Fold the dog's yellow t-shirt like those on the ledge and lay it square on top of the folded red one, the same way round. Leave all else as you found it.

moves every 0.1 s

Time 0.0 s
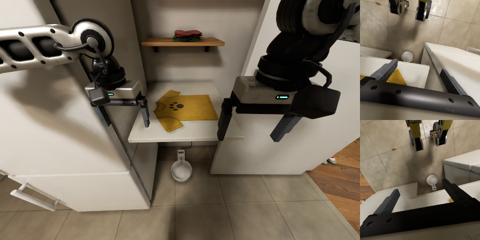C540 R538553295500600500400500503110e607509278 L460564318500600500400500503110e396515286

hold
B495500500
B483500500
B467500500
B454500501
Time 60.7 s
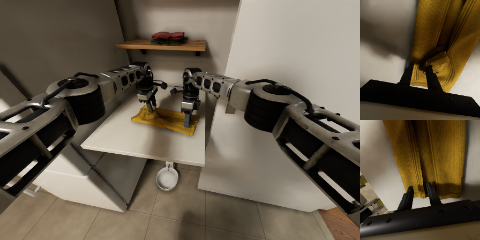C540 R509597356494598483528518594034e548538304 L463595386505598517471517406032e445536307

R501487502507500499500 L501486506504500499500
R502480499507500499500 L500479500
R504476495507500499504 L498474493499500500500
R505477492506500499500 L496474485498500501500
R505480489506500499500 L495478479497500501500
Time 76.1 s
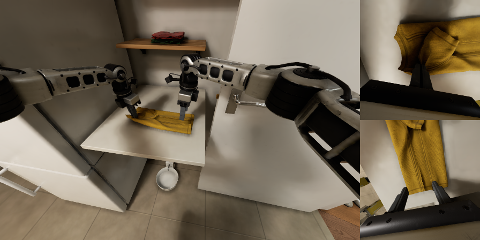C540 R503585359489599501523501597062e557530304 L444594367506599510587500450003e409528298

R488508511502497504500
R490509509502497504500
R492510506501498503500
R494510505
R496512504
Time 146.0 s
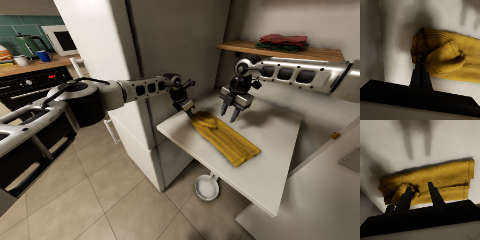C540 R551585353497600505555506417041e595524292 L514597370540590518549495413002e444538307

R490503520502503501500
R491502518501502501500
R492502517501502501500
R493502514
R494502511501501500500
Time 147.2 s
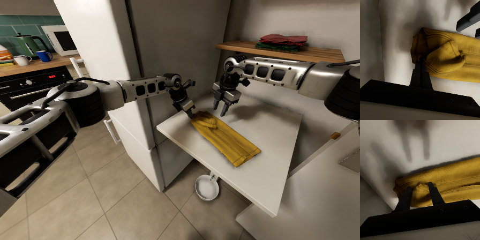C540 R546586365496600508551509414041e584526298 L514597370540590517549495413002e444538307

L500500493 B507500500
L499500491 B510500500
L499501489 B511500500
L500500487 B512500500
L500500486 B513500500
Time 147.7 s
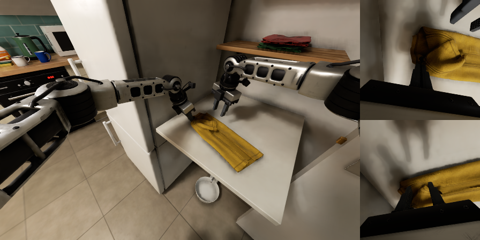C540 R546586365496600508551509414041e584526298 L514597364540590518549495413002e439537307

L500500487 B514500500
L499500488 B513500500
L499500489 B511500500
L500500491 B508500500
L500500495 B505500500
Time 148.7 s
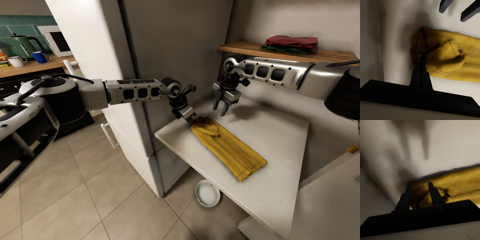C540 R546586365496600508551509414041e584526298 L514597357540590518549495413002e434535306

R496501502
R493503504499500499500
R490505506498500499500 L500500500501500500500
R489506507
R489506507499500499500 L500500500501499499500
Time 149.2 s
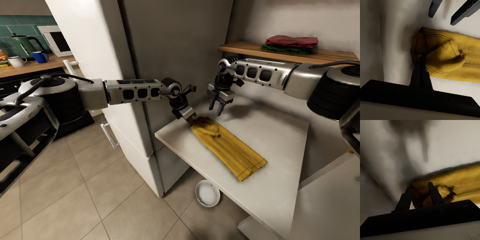C540 R541589368497600506551507414041e578528301 L514597357540590519550496413002e434535306

R489507507498500499500 L500500500502499499500
R490509506498500499500
R491510506498500499500 L500500499501500500500
R494510505498500499500 L500500499502500499500
R495510504498500499500
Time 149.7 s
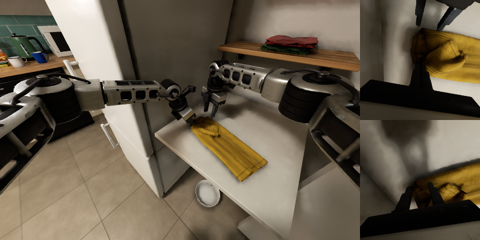C540 R537594371499600502551502414041e566532303 L514597357541588522550498413002e432535306

R496511503498500498500 L500500500501500500500
R497511503 L501500500501499500500
R498511502498500499500
R499511501498500499500 L500500500501500499500
R499510501499500499500
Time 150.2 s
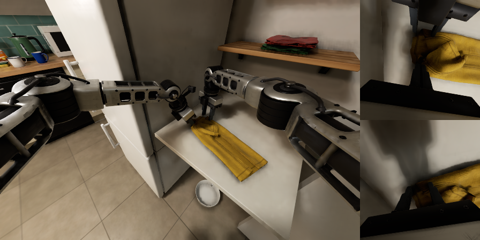C540 R535600372501600498551498414041e555537304 L514597357542588524551499414002e432535306

R501509500499500499500 L500501499501500500500
R501505500499500499500
hold
hold
hold
R501501501
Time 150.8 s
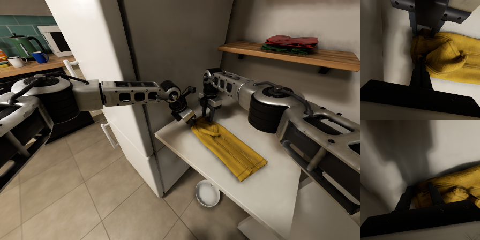C540 R535601372502600497551496414041e551539304 L514597357542588524551500414002e431535306

R501501501500500500492
hold
hold
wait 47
R500501500500500500490
R500501500500500500490
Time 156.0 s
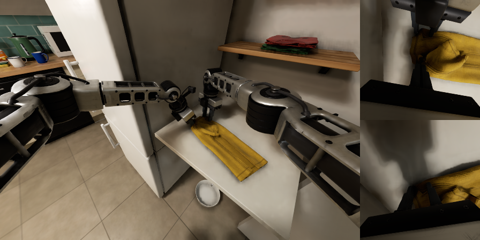C540 R536601372502600497551496414032e549539304 L514597357542588524551500414002e431535306

hold
R500501501
R500501501500500500493
hold
hold
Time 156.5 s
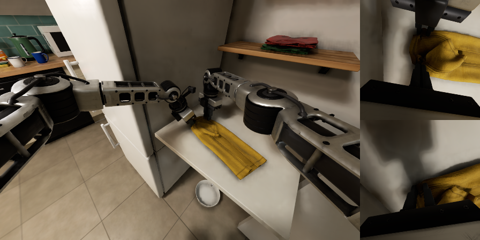C540 R536601372502600497551496414017e548540303 L514597357542588524551500414002e431535306

hold
R500501500500500500492
hold
hold
R500502500500500500495
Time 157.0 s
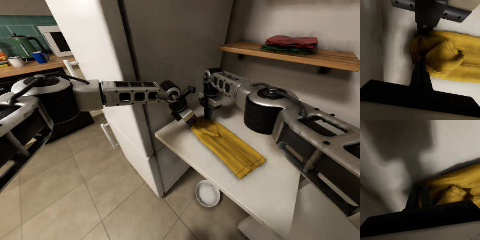C540 R536601372502600496551496414004e548539304 L514597357542588524551500414002e431535306

R500502500500500500495
hold
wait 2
R500502501500500500490
Re506499501
Re509499501
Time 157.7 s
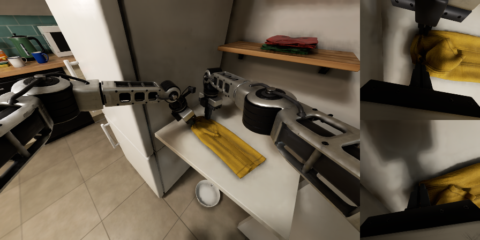C540 R536601372502600497551496414004e547540303 L514597357542588525551500414002e431535306

Re510499501
Re510499501
Re510499501
Re510499501
Re510499501
Re510499501
Re510499501
Re510499501
Re511498501 L500500501
R500500501501500501500 L500499501
R501497502502500501500 L500499502500500501500
R502495502502500501500 L501498502501500501500
R503494502502500501500 L500498502501500501500
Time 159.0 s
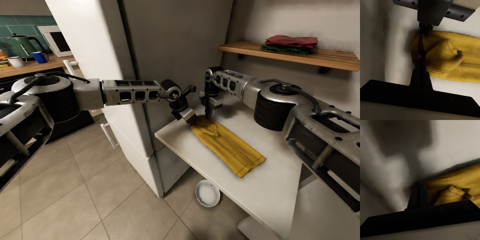C540 R536600373501600499551498414004e554538304 L514596358541588525551501414002e432534306

R503492501502499502500 L500497502501499502500
R504491501502500502500 L500496502
R504490501503500502500 L500495501501500502500
R503489501503500502500 L500494501501500502500
R503489499502500502500 L501493500501500502500
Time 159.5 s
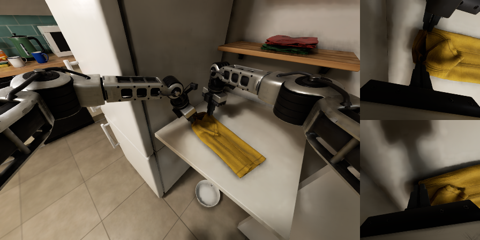C540 R538594373497600504551504414004e564534304 L514593358537589527551505414002e433532306

R503489498502500501500 L500493500501500502500
R503488498502500501500 L500492499500500502500
R504488497502500501500 L500491497500500502500
R505489497 L501490496501500502500
R505489496501500501500 L501489495501500502500
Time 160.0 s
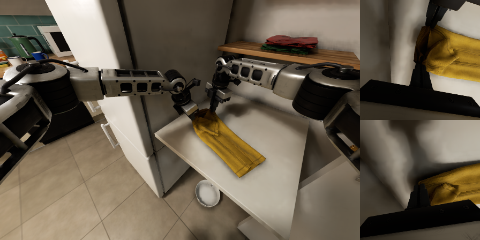C540 R541588372496600507551508414004e572529302 L515588357534590528551508414002e434528306

R504489496501500501500 L502489494500500502500
R505489496 L502489493500500502500
R504490496501500500500 L502489494
R504491496501500501500 L502489494501500501500
R503492497 L502491494500500502500
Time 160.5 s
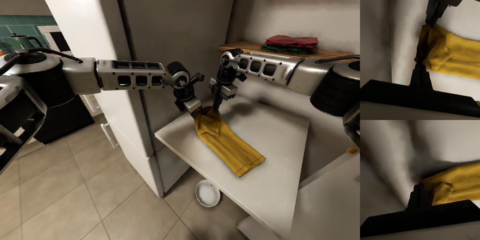C540 R543582369495599509551510414004e578526300 L516582353531591529551510414002e434524306

R503493497 L502492495
R502497498501500500500 L501495497
hold
hold
hold
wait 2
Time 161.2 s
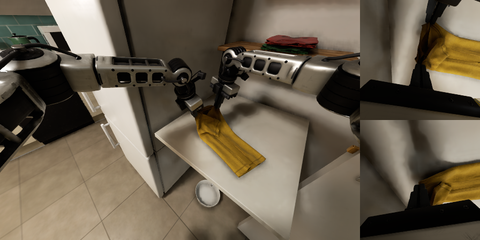C540 R544581369494599509551511414004e580525300 L516580352530591529551510414002e435522306

Re498495501
R499500500e496487500
Re495483499
Re494483499
Re493484499
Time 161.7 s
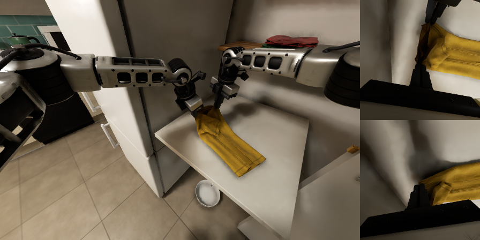C540 R543581369494599509551511414004e578518299 L516581352530591529551510414002e435522306

Re491483499
Re490484499
Re489485499
Re488486499
Re488487499
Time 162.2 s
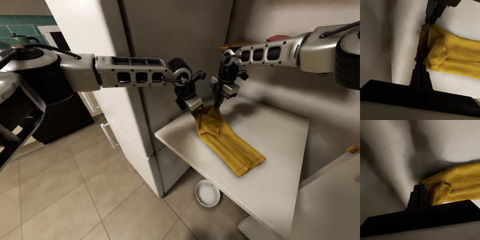C540 R543581369494599509551511414004e573510298 L516580352530591529551510414002e435522305

Re487488499
hold
Re496497500
R501500500
hold
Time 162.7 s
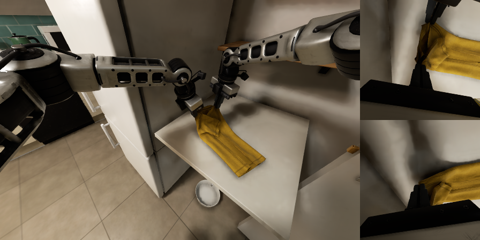C540 R543581369494599510551511414004e569506298 L516580352530591529551510414002e435522305

hold
hold
R502497498 L501497498501500501500
R503494496 L503494495
R505492494501500501500e511493495 L504492493501500501500
R506491493e516493493 L504491493
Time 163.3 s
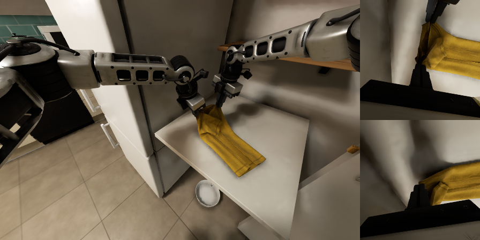C540 R545578367494599510550512415004e572504296 L517578350529591530551512415002e435520305

R506490492e517495493 L505491491501500501500
R507491491501500500500e518495492 L506492490501500502500
R508492490501500501500e520496491 L506492490501500502500
R508492489501500501500e521496490 L507493488501500502500
R509494488501500501500e521498490 L507495487501500502500
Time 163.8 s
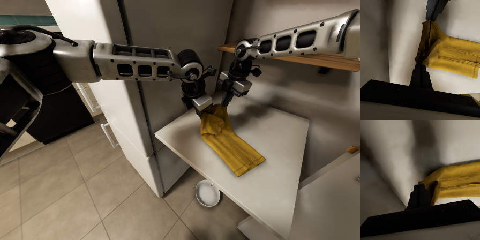C540 R549574361493599512550514415004e582502292 L521574344526591532550515415002e438516305

R509496488e521500489 L507497487501500502500
R509499487501500501500e522502489 L508499487
R509500487502500501500e523503489 L508499487501500501500
R509500486e522505489 L508500486501500502500
R509500486501500501500e521506489 L509500485501500502500
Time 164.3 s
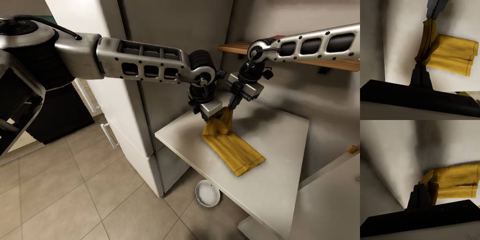C540 R554573354491599515550517415004e594503286 L525573337523591533550518415002e442513304

R509500486e521508489 L508500486
R508500487501500500500e519508489 L508500486501500501500
R508500487501500500500 L508500487
R507500488501500501500 L507500488501500501500
R506500490501500501500 L506500489
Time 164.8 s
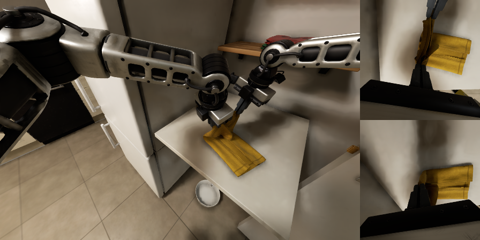C540 R559573347490598517550520416004e604505280 L529573330522591535549521416002e446511304

R505500491 L505500491
R503500495 L503500495500500501500
hold
hold
R500500500501500500500
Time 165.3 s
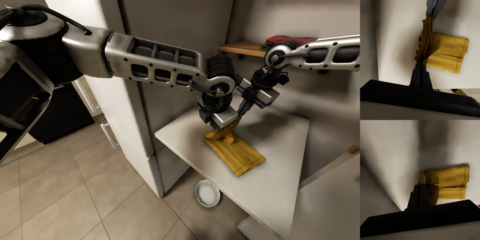C540 R560573345490598517550520416004e606505277 L531573328521591535549521416002e448510303

hold
R500500500
hold
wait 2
Re495491500
Re490483499
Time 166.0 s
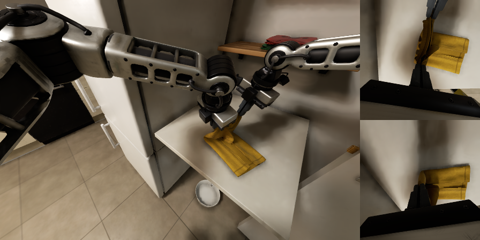C540 R560573345489598518550521416004e605504277 L530573328521591535549521416002e448510303

Re488480498
Re487481499
Re486481499
Re487484499
hold
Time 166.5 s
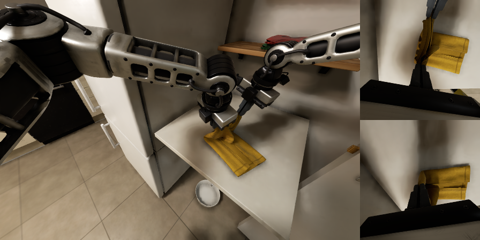C540 R560573345490598518550521416004e599494276 L530573328521591535549521416002e448510303

hold
hold
hold
R502502497 L502502497501500500500
R505505493501500501500e510504495 L504504493
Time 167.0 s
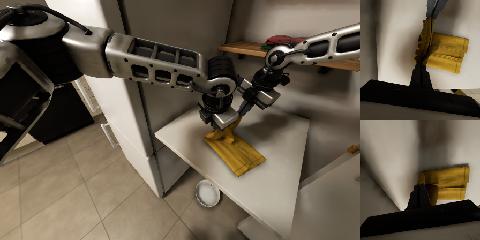C540 R560574344489598518550521416004e599493276 L531574327521591536549522416002e449510303

R506507491e516509492 L506506491501500501500
R507508489501501501500e518512491 L507508490501500501500
R507509488502501501500e519513490 L507509489501500501500
R507509488e519514489 L507509488502500502500
R508510487502500501500e519515488 L507510487
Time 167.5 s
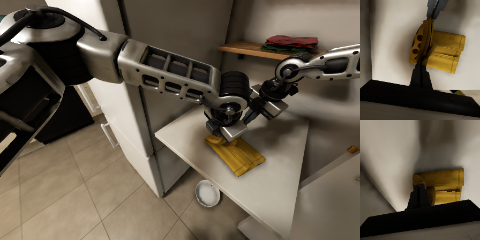C540 R564578338488597521549524416004e608500271 L535578321519591538549525416002e454510303

R508510487502501501500e519516487 L507510487502501501500
R508510487502501501500e518518487 L508511487502501501500
R508511487502500501500e518519486 L508511487501500502500
R508512487502500501500e517520486 L507511488502500502500
R507511488502500502500e515521486 L507511488502500501500
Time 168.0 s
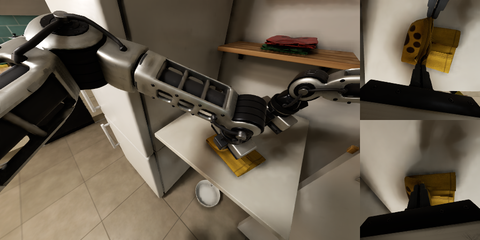C540 R569585330486596525547529417004e618510263 L539585314517590541547529417002e461512302

R506511489502500502500e514520485 L506511488502500501500
R506510489502500501500e512519486 L506510489502500502500
R506509490502500501500e510515486 L505509490502500501500
R505509491502500501500e508515488 L505509491502500501500
R504508493502500501500 L504508493502500501500
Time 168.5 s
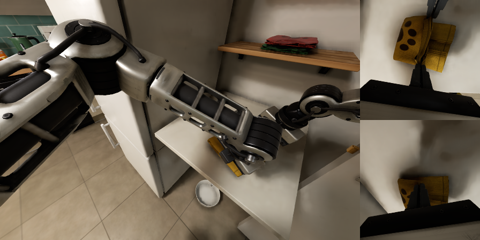C540 R572590325483594528547533418004e625520256 L542590308515588544547533418002e469514300

R504507494 L504506494
hold
L500501499
hold
R500500500
R500500500501500500500
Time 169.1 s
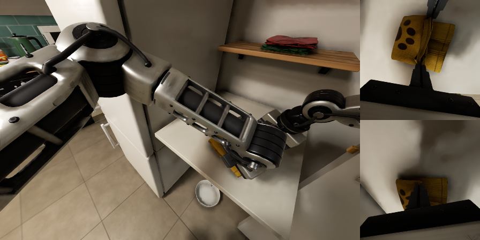C540 R572591324483594529546534418004e626522254 L543591307514588545547534418002e471514300

R500502498502500500500 L500502499501500501500
R501504497503501501500e504510492 L501504498503500502500
R503505496504501501500e505514489 L501505498504499503500
R503506495504501501500e504512489 L502505497504499504500
R503507495505501501500e504510487 L502505497504500504500
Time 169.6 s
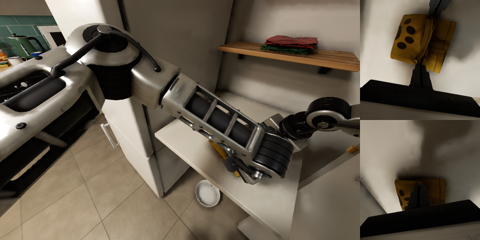C540 R573593322482592534545539419004e628526249 L543593306510586549546540421002e475515298

R503507494505500501500e504511486 L501506496504500504500
R502506495505500501500e504510487 L501506496504499504500e511507496
R502506495505501501500e503509488 L501505497504499504500e509510498
R502505496504501501500e502508489 L502505497503500503500e505515501
R502504496503501500500e502506491 L501504498503500502500e502519503
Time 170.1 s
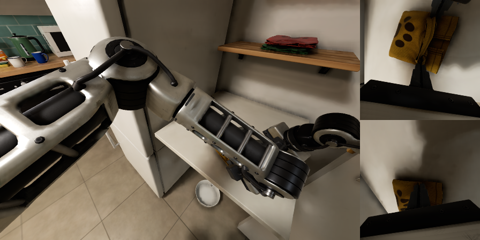C540 R574597319481588543543546423004e630531242 L544596304504583556543549424002e481520297

Le501514502
L500501500
R500500500
hold
R500500500500499500510 L500500499500500500507
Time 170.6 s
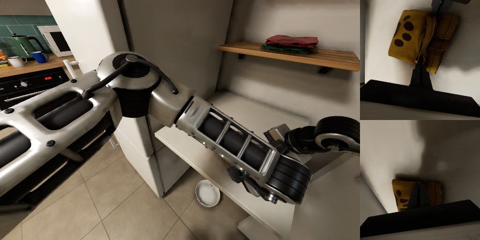C540 R575597319482588544543547423004e630532241 L544596304503582557543550425002e481523297

R500499500500500500505 L500499499e499502501
R500498500500500500504 L500498500500500500509e498505502
R500498499 L500497500e498506502
R502497498500500500504 L501497498500500500504e498507502
R503497495497500498500 L503497495497500499500e498507502
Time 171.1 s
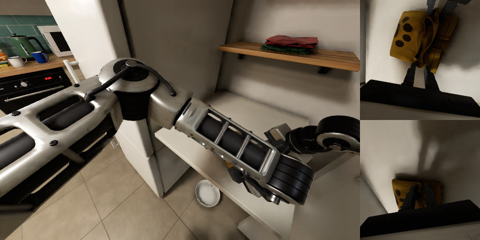C540 R575596318482588544544547423022e630532240 L544596303503582557543550425022e480526298

R505497491493500496500 L505497491493500496500e495504503
R506495489492500496500 L506496489492500495500
R507493487492500496504 L508492487492500496504
R507488488492500496500 L507488488492500496500
R506483490492500495504 L505483491492500495504
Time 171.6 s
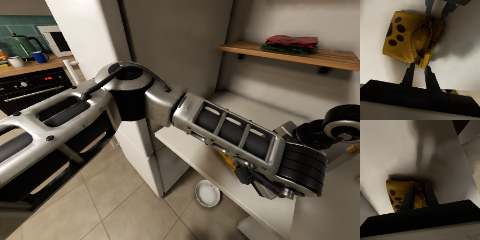C540 R578592312488594531547533418026e630531240 L548592297510589545546536419026e477526299

R503478495492500495500 L503478495492500495500
R501476498492500496500 L501476498493500496500
R500484500 L500485500496500498500
R499495500499500499500 L500495500
hold
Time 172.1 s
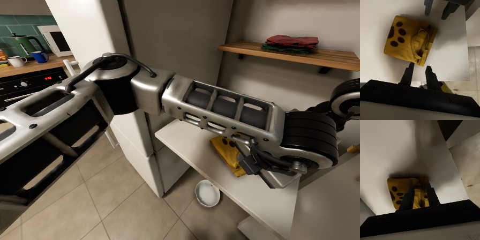C540 R579583311494597522548522415030e629528244 L549583296515592536548525416030e473524301

hold
R500499497499500499503 L495499503499499500503
R499497494499500499506 L490498505497498500508
R498496491499501499500 L487498506496498500500
R498496489499501498503 L485497507496498501505
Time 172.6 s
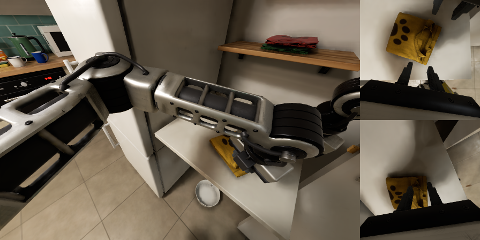C540 R579582308496598520548520415036e629528243 L545582298514593533550522416038e469524303

R497495488499500498500 L484496508495498501500
R497494487499500498504 L482496509495497501506
R497494486499500498500 L481496509494497501500
R497494486499500498504 L480496509494497501506
R497493486499500498500 L480496510494497501500
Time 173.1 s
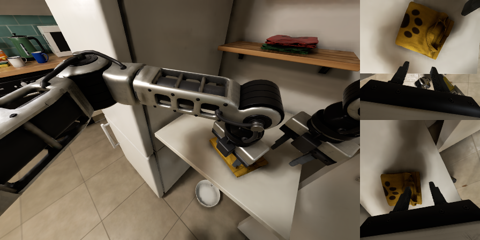C540 R577579301500598519549517414047e630528241 L535580303511597523554514417055e458525305

R497493485498500497504 L480495510494497501507
R497494485498501497500 L480495510494496501500
R496494486498500498504 L480495510495496501505
R497494486499500498500 L480496509495497501500
R497494487499500498503 L481496508495497501505
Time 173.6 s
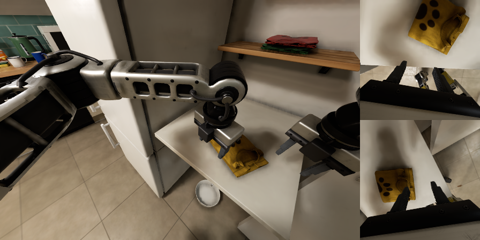C540 R575575293504599516549512414055e630528240 L524577308509599513559506419067e447525307

R497494488498500498500 L483496508495497501500
R498495490499500498500 L485496508495498501503
R499497494 L487497507496498501500
R500499498499500500500 L490498505497498500500
L494499503
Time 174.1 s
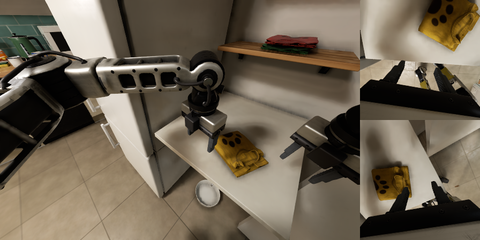C540 R574573289507599515549510413058e630527240 L516575312507600506562500422075e440526307

R500500500500500500503
R500500500
hold
hold
hold
B499500496
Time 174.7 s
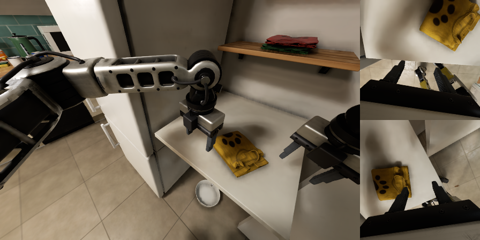C540 R574573289507599515549510413061e630527240 L515575312507600505563500422075e439526306

B498500485
B496500469
B494500454
R501500499500501500500 L501499499 B493500443
B492501435
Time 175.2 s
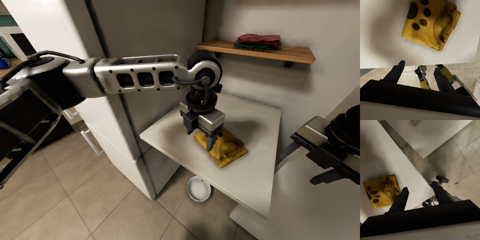C540 R575573288507599515548509413061e629527244 L515575312507600505562500422075e437526305

L501500500 B491501432
B491501434
B492500440
B494500450
B496500463
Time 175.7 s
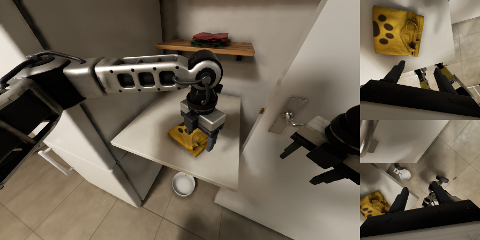C540 R575573289507599515548510413061e629527242 L516575312507600505563500422075e438526306

L499500500 B498500479
B496500490
R499500501 L498500501 B486500486
L499500500 B471501471
R501499497 L501499497 B458502456
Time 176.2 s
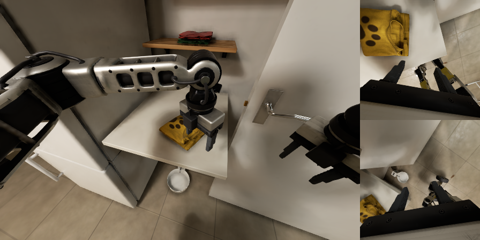C540 R574573288507599514548509413061e629527244 L515575312507600505563499422075e438526307

B452502450
B456502454
L500500501 B468501467
B485500484
R499501503 L499501503
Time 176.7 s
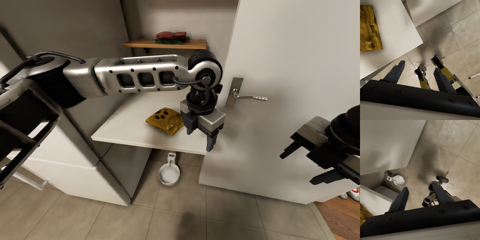C540 R575573289507599515548510413061e630527240 L515575312507600506563500422075e439526307

hold
hold
hold
hold
hold
L497500505500496500500
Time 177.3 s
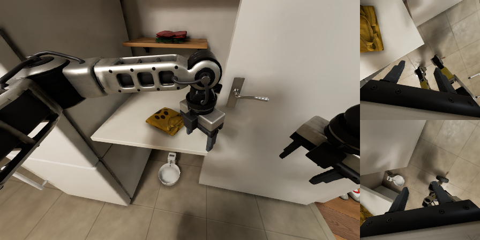C540 R574573289507599515548509413061e630527240 L515575312507600505563500422075e439526306

L494500511500493500500
L492500514499491500500
L491500515499490500500
L491501515499489500500
L490501516499489501503
